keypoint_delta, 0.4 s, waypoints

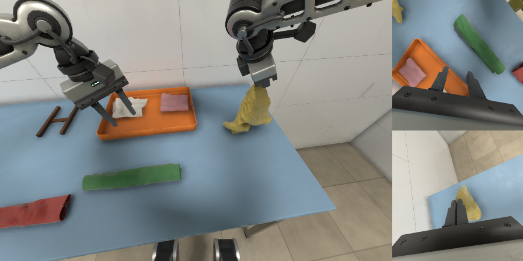R 191 225 378, 52 80 32, 7 33 -94, 2. L -193 269 289, 20 98 3, -74 17 -65, 43. Base. Head 0 49. Camera 442, 0 75 66, 100 0 0

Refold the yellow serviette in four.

R458597392506509470492509482 L513498512466499510483509488 B500500500 E500500
